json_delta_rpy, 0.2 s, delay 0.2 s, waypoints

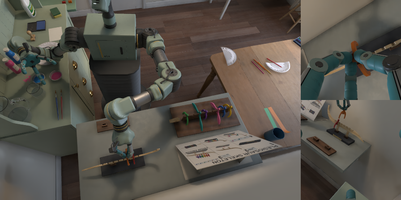R 266 -362 260, 74 67 -7, 65 -74 -18, 142, tips 0 -82 147, 71 41 147, -71 41 147. L 688 95 228, 58 12 -80, 20 -98 0, 1, tips 0 14 146, 5 -3 146, -6 -3 146. Base. Camera 796 158 1017, -43 6 -90, 3 100 5

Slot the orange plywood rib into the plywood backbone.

{"right": {"position": {"x": 0.1, "y": 0.5, "z": 0.2}, "rotation": {"roll": -0.1, "pitch": -0.1, "yaw": 0.0}}, "left": {"position": {"x": 0.0, "y": 0.0, "z": -58.0}, "rotation": {"roll": -0.1, "pitch": -0.2, "yaw": -0.1}, "grip": 0.02, "thumb": {"thumb_x": 0.0, "thumb_y": -13.6, "thumb_z": -6.7}, "index": {"index_x": -18.3, "index_y": 10.9, "index_z": -13.5}, "middle": {"middle_x": 17.2, "middle_y": 9.7, "middle_z": -12.3}}, "base": {"forward": 0.1, "left": -0.5, "turn_left": 0.0}}
